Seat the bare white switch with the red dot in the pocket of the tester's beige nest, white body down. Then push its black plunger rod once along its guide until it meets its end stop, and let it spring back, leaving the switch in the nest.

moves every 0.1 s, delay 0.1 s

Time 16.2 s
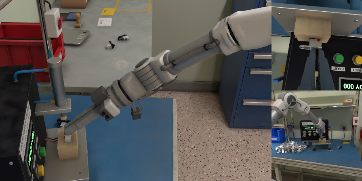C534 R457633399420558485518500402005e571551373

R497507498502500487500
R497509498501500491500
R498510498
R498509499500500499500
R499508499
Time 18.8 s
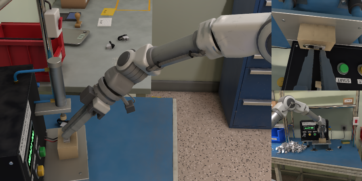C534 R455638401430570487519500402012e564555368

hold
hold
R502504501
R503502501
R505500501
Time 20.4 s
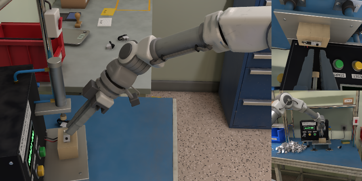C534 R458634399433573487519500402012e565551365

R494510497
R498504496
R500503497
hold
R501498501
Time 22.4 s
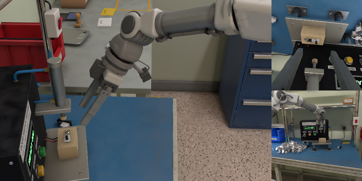C534 R469621401447584490519500402060e568546357

hold
hold
hold
hold
hold
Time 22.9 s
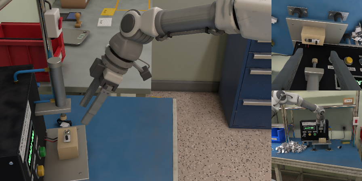C534 R469621401447584490519500402060e568546357

hold
hold
hold
hold
hold
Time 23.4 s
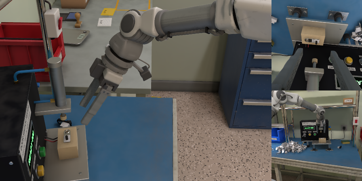C534 R469621401447584490519500402060e568546357

done
